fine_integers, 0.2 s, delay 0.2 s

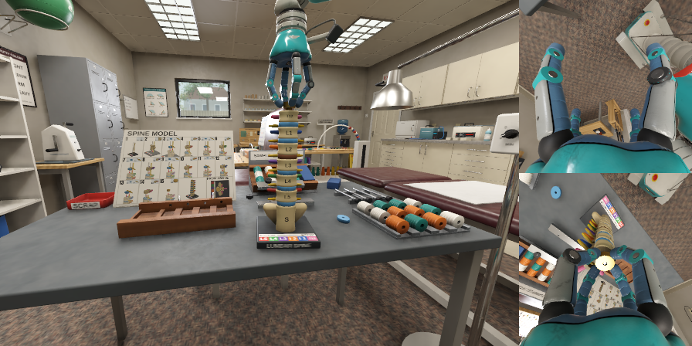R 525 -296 317, 0 0 -100, 31 95 0, 24, tips 0 -19 124, 18 0 123, 0 19 124, -21 0 123. L 361 259 308, 0 0 -100, 0 -100 0, 126, tips 0 73 123, 73 0 123, 0 -73 123, -73 0 123. Base. Head -27 11. Camera 161 -42 247, 88 -44 -19, -45 -89 0
52516,-29596,31750,4891,31003,-45,2442,0,-1873,12390,1822,0,12336,0,1910,12426,-2063,0,12337,36069,25864,30769,-31415,-1,29,12610,0,7273,12312,7280,0,12308,0,-7279,12309,-7280,0,12308,0,0,0,-4659,1928

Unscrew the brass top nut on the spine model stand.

52527,-29546,31690,-9024,30077,-94,715,0,-434,11642,-22,0,11285,0,-186,11270,-102,0,11324,36071,25873,30767,-31415,-5,17,12610,0,7274,12311,7281,0,12307,0,-7281,12308,-7281,0,12308,21,0,-2,-4657,1945
